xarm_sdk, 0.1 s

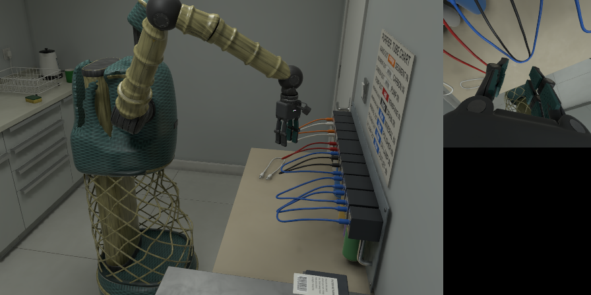R 707 -297 1104, 1 -1 -100, -70 -71 0, 44. Base. Camera 673 -1686 1688, -14 90 -41, 99 15 0
arm.set_servo_cartesian([707.0, -296.6, 1104.2, 180.0, -1.0, -44.5])
arm.set_gripper_position(334)
base.move(0.0, 0.0, 0.0)

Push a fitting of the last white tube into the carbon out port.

arm.set_servo_cartesian([673.7, -256.0, 1091.9, 179.9, -0.5, -58.5])
